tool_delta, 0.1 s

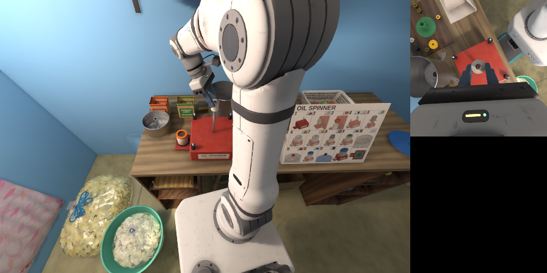R 34 392 475, 45 88 -16, -34 0 -94, 30. Base. Camera 689, 0 80 60, 100 0 0

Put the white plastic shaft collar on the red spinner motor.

R493499512500500500495
